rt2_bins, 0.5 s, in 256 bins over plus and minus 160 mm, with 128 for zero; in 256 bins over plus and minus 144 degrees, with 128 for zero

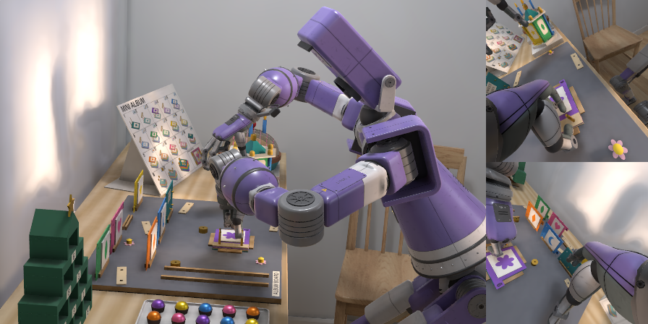R 481 -103 172, 0 0 -100, 91 42 0, 96, tips 15 -12 123, 24 105 124, 6 106 125, -10 40 66. L 428 112 46, -13 17 -98, -5 98 18, 15, tips 17 -25 106, 18 -66 107, 7 -45 64, -10 -43 56. Base. Camera 365 1854 763, 4 -96 -28, -100 -5 6

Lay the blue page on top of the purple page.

0 128 128 128 128 128 128 0 128 128 128 128 128 128 128 128 128 128 128 128 179 129 161 125 127 154 212 128 128 128 127 127 128 128 129 135 128 129 135 128 128 128
